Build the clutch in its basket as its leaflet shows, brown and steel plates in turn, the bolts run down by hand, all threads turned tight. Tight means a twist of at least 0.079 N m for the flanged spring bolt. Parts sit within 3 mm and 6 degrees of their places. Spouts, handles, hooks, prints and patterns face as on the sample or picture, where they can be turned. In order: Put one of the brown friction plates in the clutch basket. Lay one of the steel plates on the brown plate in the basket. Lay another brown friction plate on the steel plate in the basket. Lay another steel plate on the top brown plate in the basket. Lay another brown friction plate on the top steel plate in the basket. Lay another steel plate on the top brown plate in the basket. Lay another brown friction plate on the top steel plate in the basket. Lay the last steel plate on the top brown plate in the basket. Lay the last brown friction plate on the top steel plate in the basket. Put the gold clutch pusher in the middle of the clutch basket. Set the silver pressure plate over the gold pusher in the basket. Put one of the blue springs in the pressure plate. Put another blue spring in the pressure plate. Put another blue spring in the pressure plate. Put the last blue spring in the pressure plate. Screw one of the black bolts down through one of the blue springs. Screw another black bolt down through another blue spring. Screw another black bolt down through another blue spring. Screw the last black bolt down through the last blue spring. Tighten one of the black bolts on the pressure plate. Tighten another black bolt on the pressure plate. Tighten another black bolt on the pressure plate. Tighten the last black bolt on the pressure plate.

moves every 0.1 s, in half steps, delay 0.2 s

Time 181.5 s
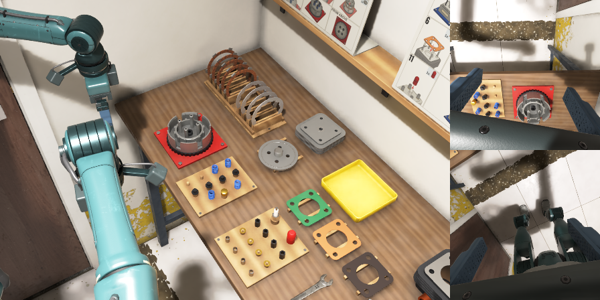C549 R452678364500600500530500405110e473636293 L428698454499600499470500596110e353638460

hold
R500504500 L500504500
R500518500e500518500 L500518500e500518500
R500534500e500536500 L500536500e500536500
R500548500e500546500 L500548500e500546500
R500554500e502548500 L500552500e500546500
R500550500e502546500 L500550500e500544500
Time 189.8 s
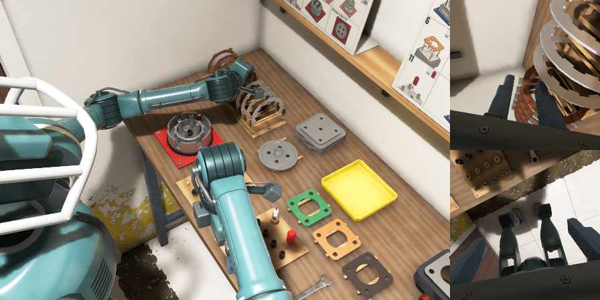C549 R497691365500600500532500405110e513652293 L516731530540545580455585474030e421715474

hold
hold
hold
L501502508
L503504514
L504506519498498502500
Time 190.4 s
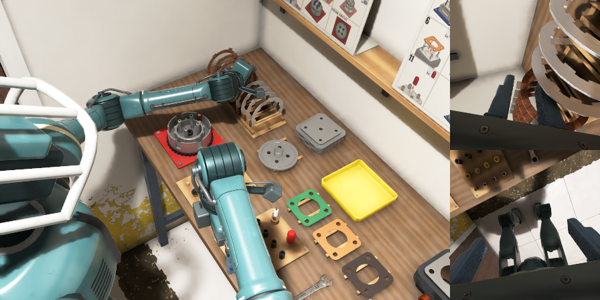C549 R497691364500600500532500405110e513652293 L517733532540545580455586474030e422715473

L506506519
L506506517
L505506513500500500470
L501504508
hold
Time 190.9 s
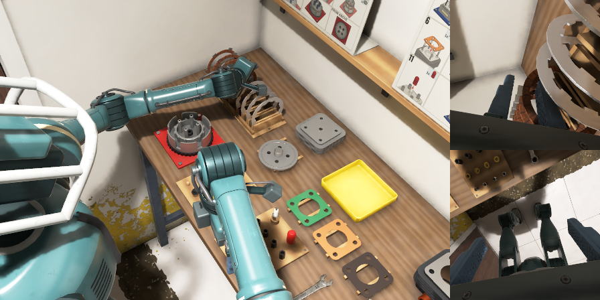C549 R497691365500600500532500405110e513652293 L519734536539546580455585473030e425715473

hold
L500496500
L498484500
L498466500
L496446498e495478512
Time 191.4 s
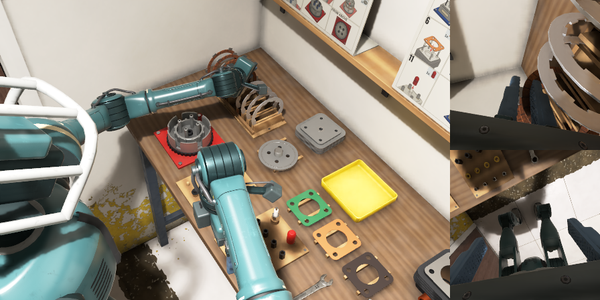C549 R497691365500600500532500405110e513652293 L519733536539546580455585473016e425714473

L491432493e490472515
L481418488
L470408483498500498500
L456414475491496491500
L447430468484494482500
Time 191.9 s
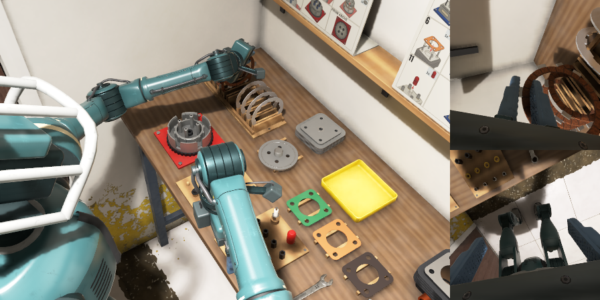C549 R497691365500600500532500405110e513652293 L516717535539546580455585473016e423709476

L441464466475490471500e440484516
L441492466467486465500e430488513
L445512466464486460500
L449520467462486460500e428506499
R500500500 L449520467462486460500e435528487
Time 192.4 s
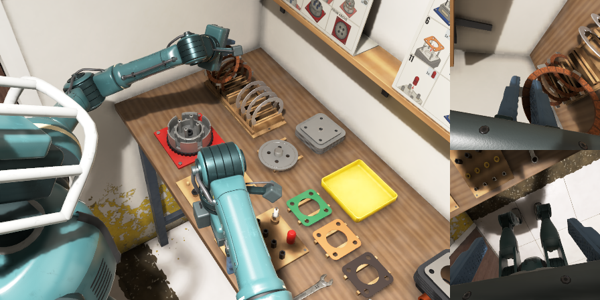C549 R497691365500600500532500405110e513652293 L501705526544552573478585452016e410704480

L449520467462486460500e450558473
L449528467462484460500e464590454
L447536468462484462500e481614434
L445544470462484462500e495624413
L445554470462484462500e509624394
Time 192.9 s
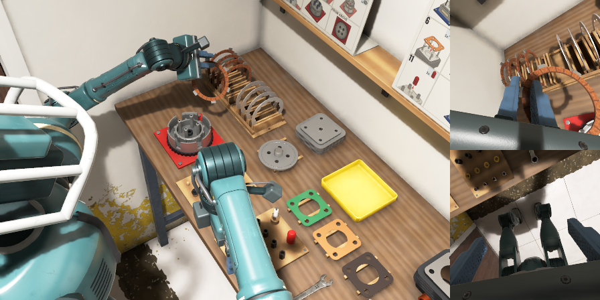C549 R497691365500600500532500405110e513652293 L486711515558557558517561423016e393722471

L447564470464484462500e523620372
L447574468464484462500e539608355
L449580467462484462500e545586350
L453580467463486464500e528560366
L464570474473490471500e504534400
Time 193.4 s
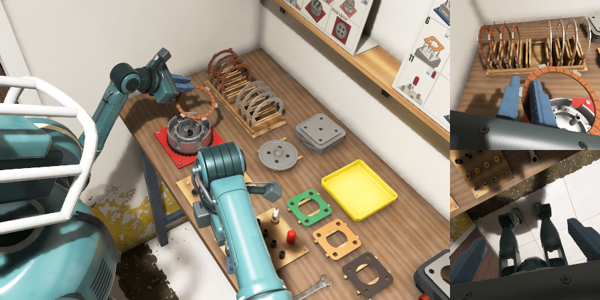C549 R497691365500600500532500405110e513652293 L473725508570552549542526413016e397747445

L476560483482492480500e493518431
L487548491489496491500
L496536496
L500520500
hold
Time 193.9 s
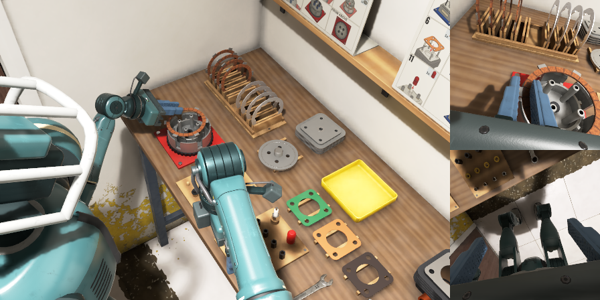C549 R497691365500600500532500405110e513652293 L466741503576547545551500414016e399756420

hold
hold
L502490500
L502482500
L506488499500500502500
L512502497500502504500
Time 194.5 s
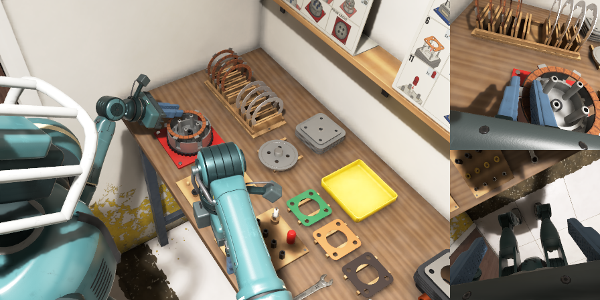C549 R497691365500600500532500405110e513652293 L466741503576547545551500414016e400756420

L510512497
L502516498
L498512500
L500504500
hold
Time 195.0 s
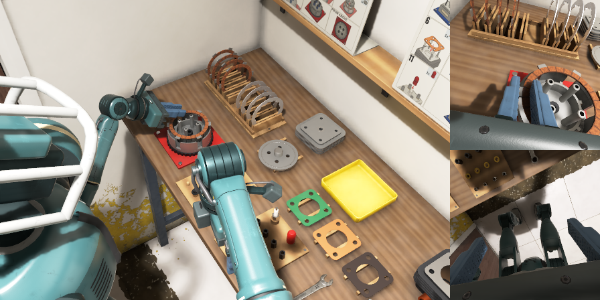C549 R497691365500600500532500405110e513652293 L468742502575549544550501413016e400756420

hold
L500504500
L500510500
L500512500
L500508500
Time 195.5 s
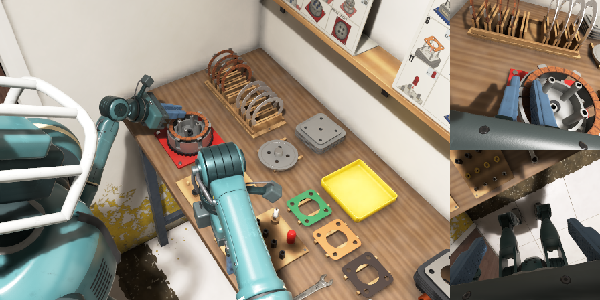C549 R497691365500600500532500405110e513652293 L468744502575549544550501413016e400756419

hold
L500502500500500500510
L500502500500500500505
hold
hold
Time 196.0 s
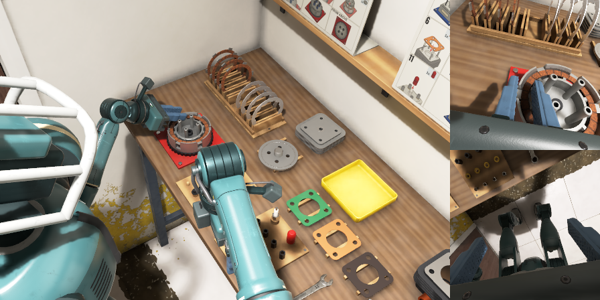C549 R497691365500600500532500405110e513652293 L468745502575548544550501414024e400756419

hold
hold
L500484500
L502468500502500500509
L510450499508500505500
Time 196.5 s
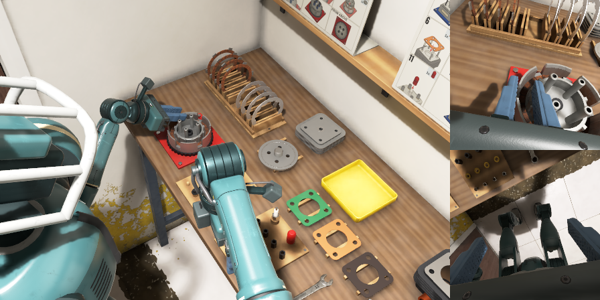C549 R497691365500600500532500405110e513652293 L468745502575549544550501413021e400756419

L522442496513502511500e510492539
L543442492524506521500e532490539
L560446488533508527500e553490532
L568448487539506530500e551488533
L566452487541506532500
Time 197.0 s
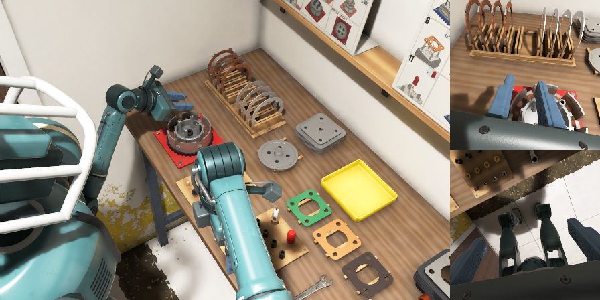C549 R497691365500600500532500405110e513652293 L475731501571550549547518413030e404755426

L566460487541508532500
L568470487541508532500
L568480487541508532500
L568486487539508532500e527480533
L568494487539508532500e525480531
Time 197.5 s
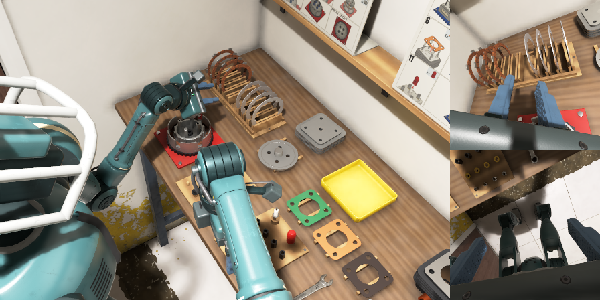C549 R497691365500600500532500405110e513652293 L495720497558548566527565429030e417749438

L568500487541508532500e526482523
L568504485541508532500e530484517
L570506485539508530500e533482513
L570508487539508530500e535482512
L569512489539508530500e535482510
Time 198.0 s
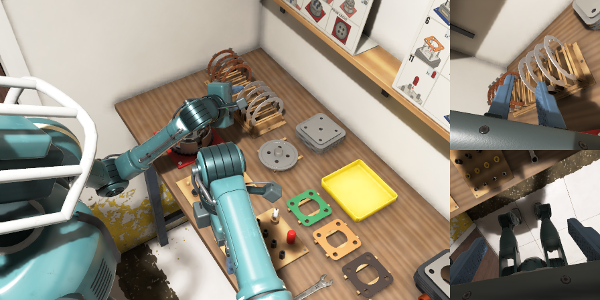C549 R497691365500600500532500405110e513652293 L513721493550537578499591458030e425744444

L564524498533506527500e532484505
L559534508526506523500e528486503
L546542519517504514500e518490502
L531546527507504507500
L519540526502502502500
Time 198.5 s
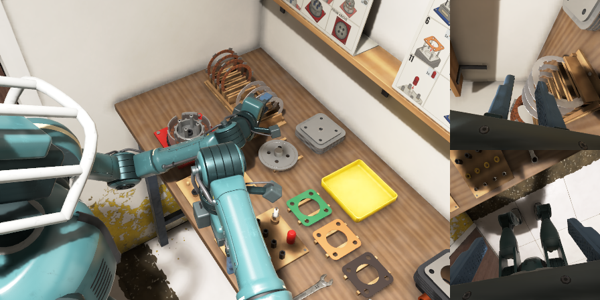C549 R497691365500600500532500405110e513652293 L529727494547525584477596484030e432740445

L512528519
L505516507
hold
hold
hold
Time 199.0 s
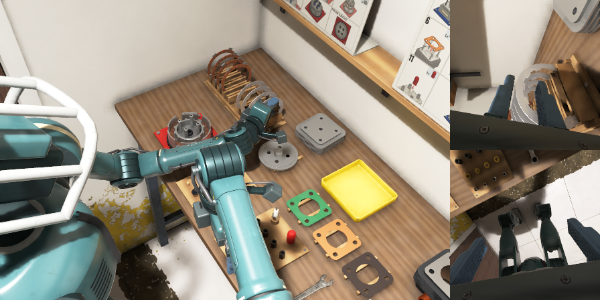C549 R497691365500600500532500405110e513652293 L532734499547524585475596486030e434740445

L503500508
L504500517
L506498521498500498500
L508500519
L506500519
L505500515500498500470
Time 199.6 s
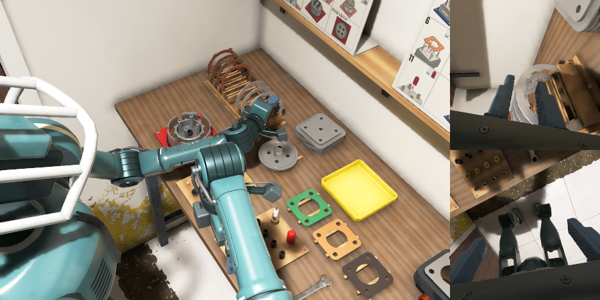C549 R497691365500600500532500405110e513652293 L534734502548525584476596486030e435738446

L503500508
L502500502
hold
L500496500
L500484500
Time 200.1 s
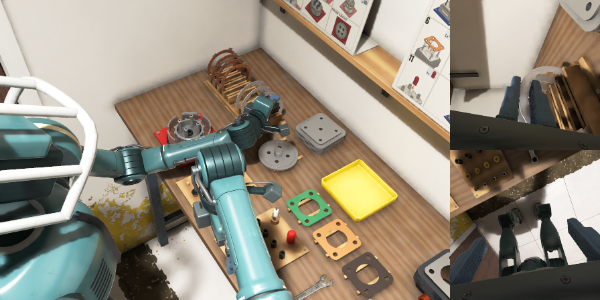C549 R497691365500600500532500405110e513652293 L535734504547525585476596485014e437737447

L498466500
L492448495e501490514
L485436490e498488518
L466428482
L446430472496500498500
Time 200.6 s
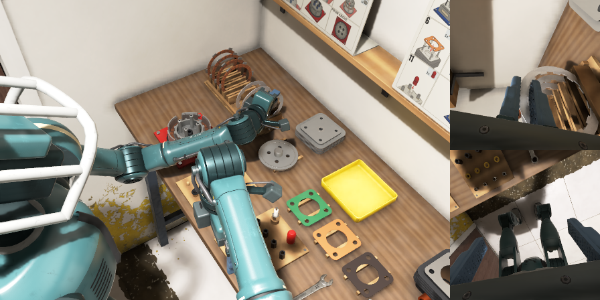C549 R497691365500600500532500405110e513652293 L533726504547525585476596485013e437736449

L426444472487498491500
L415462481476496481500e460518502
L420488492467494473500e456522496
L428510501461492468500e459526486
L433522507457490466500e462530478
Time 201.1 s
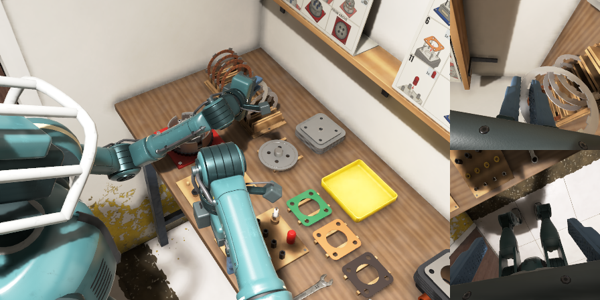C549 R497691364500600500532500405110e513652293 L519712498548530582482595476013e430738450

L435522507457490466500e464528474
L435522507457492466500
L435522506459492468500
L437526506459492468500
L439530506457492466500e470524461
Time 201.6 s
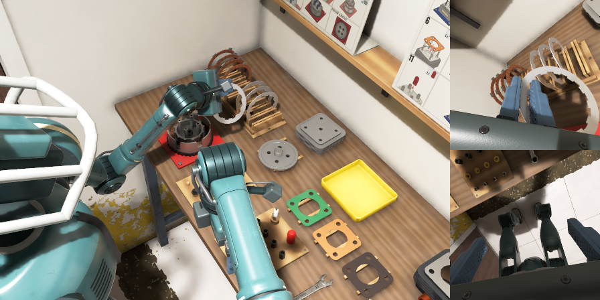C549 R497691365500600500532500405110e513652293 L500716499555543572514580441013e420746444

L437534506457492466500
L437538506457492468500
L437542506459494468500
L439546504459494468500e473518453
L441546504461492468500e474514455
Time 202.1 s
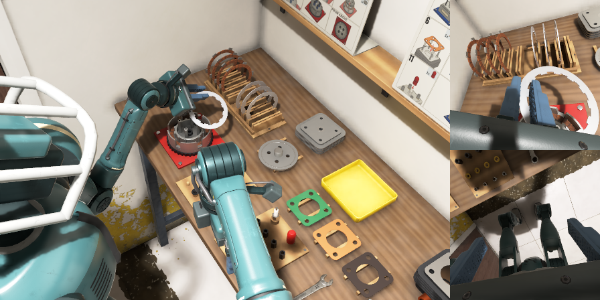C549 R497691365500600500532500405110e513652293 L482725500567550555540538417013e411753430

L447546505465492470500
L466546503476496481500
L486546501489498493500
L496542500496500498500
L498536500
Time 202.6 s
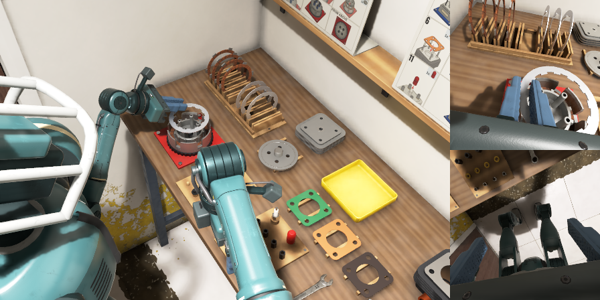C549 R497691365500600500532500405110e513652293 L469736501576548544549503413013e406756421

L500520500
hold
hold
hold
hold
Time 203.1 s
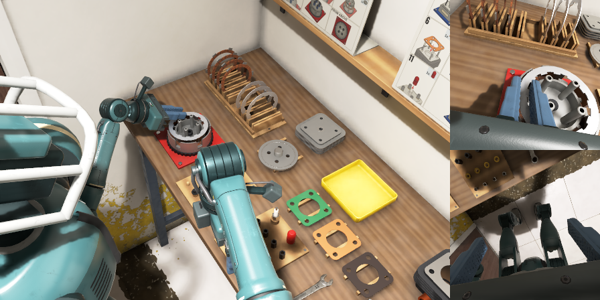C549 R497691365500600500532500405110e513652293 L469743501576548543549501413013e405756417

hold
L502498500
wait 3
L500502500500498500500
L500504500
L500506500498498500500
L500506500
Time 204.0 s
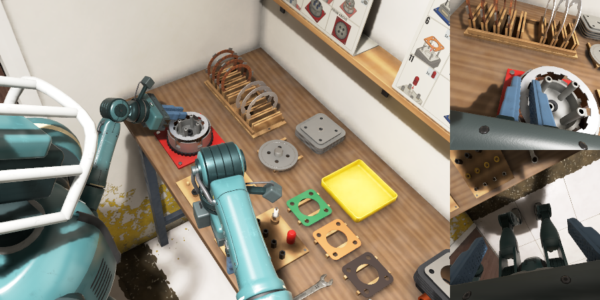C549 R497691365500600500532500405110e513652293 L469743501576548544550501413013e406756417

L500504500500500500500
L500504500500500500510
L500502500500500500505
hold
hold
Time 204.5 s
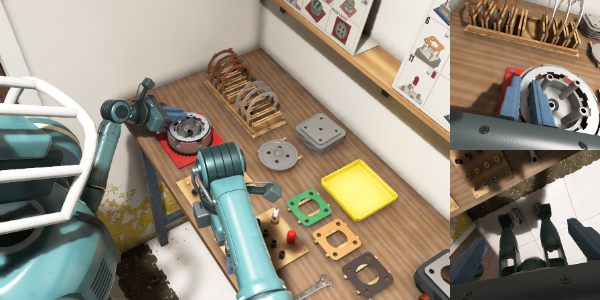C549 R497691365500600500532500405110e513652293 L469745501576548544550500414015e406757416

hold
hold
L500484500
L502466502502500502512
L511452507509504509500
L523452512516508518500
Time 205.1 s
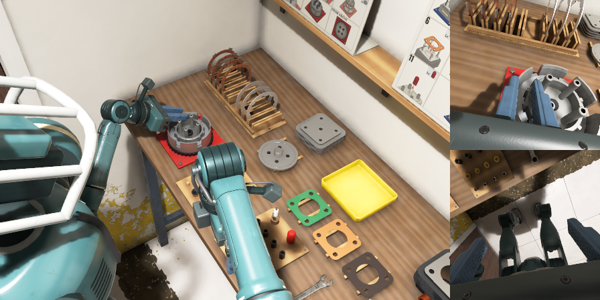C549 R497691365500600500532500405110e513652293 L469743501576548544550500414018e406756417

L536462522527510529500
L543476529535512536500e501480568
L545482529536514538500
L545484529536514538500
L547484529536514538500
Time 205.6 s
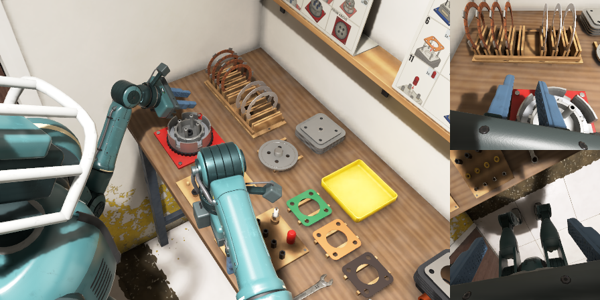C549 R497691365500600500532500405110e513652293 L476733506569554549541526413030e408753431

L547486531538516540500
L545488531538516540500e508466557
L545490529536514538500e509466553
L547492529536514538500
L547494529536514538500
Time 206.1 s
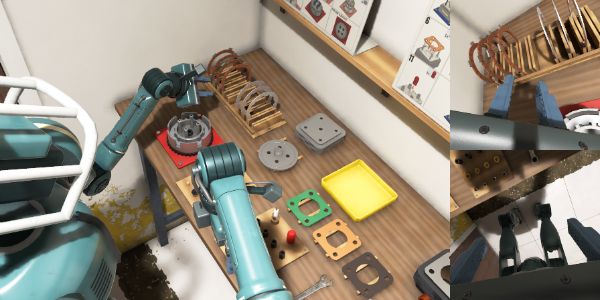C549 R497691365500600500532500405110e513652293 L488729514555558560512566426030e411745447

L547492529536514538500
L547492531536516538500
L551496537536516538500
L552502543535514536500
L547510549526510525500e532470519
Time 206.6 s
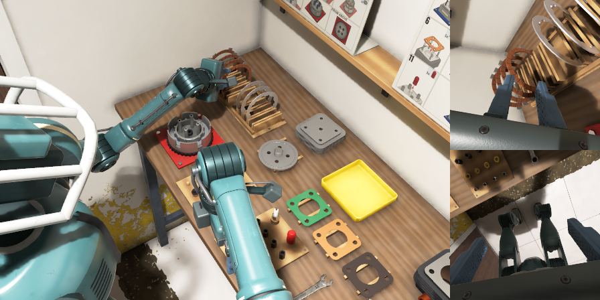C549 R497691365500600500532500405110e513652293 L501728522544553573476585453030e417736458

L541518550517506516500e531474513
L530520541507504507500
L519518528
L509510515
L504502504
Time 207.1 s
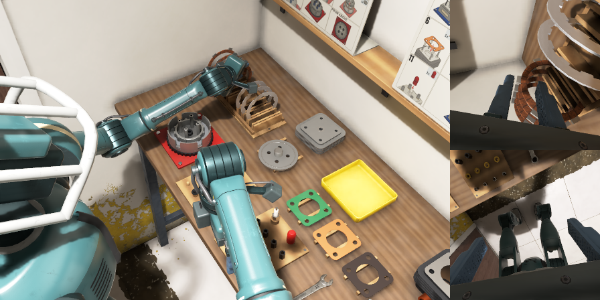C549 R497691365500600500532500405110e513652293 L513731535539545580455585474030e426729463

L500500500500500500500
hold
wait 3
L500502500
hold
hold
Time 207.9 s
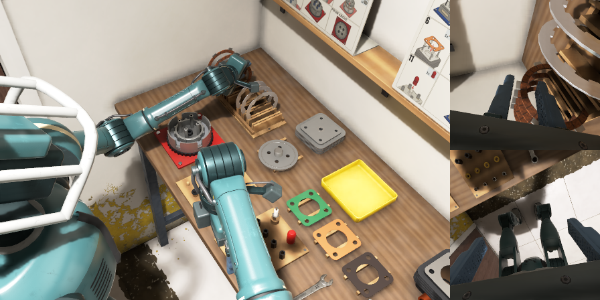C549 R497691365500600500532500405110e513652293 L514732537539545580455585474030e427728463

hold
L503502506
L505504513
L506506517
L506506519
L506504519
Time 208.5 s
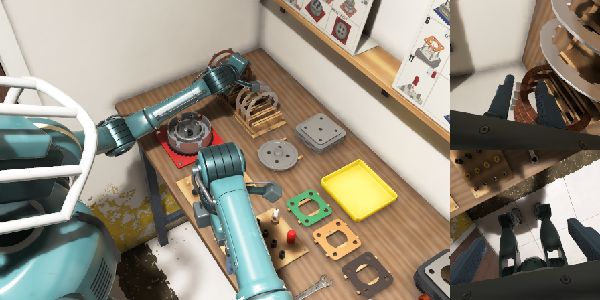C549 R497691365500600500532500405110e513652293 L514733539539545580455585474030e427728463

L505504515500500500470
hold
L502500502
hold
L500498500
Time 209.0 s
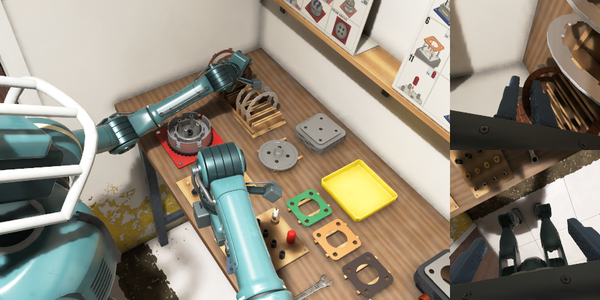C549 R497691365500600500532500405110e513652293 L516734542539545580455585474016e430726463

L498486500
L496470500
L494452497
L487440493
L471432485e476490518
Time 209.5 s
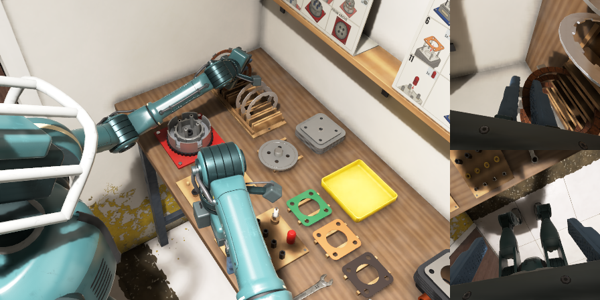C549 R497691365500600500532500405110e513652293 L515728542539545580455585474016e430725464

L454432475498500498500e462494520
L439442466493496491500e454504513
L434454459483494484500
L440480458474490475500
L448502461469488469500
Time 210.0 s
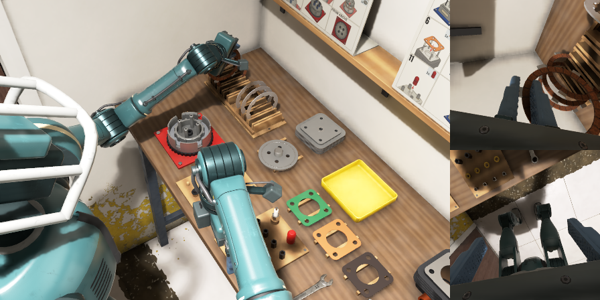C549 R497691365500600500532500405110e513652293 L504713535540547579459586470016e423724468

L455518463465486464500
L459522464464486462500e481538470
L461522464463486464500
L461522466465486464500
L463522466465486464500
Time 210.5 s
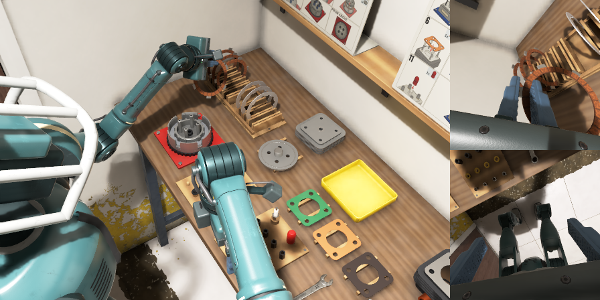C549 R497691365500600500532500405110e513652293 L491714525548555568490581442016e415732462

L463524464465486464500
L463528464465486464500
L463532464465488464500e494538443
L463534466465488464500e492536439
L463536466465488464500e497534433
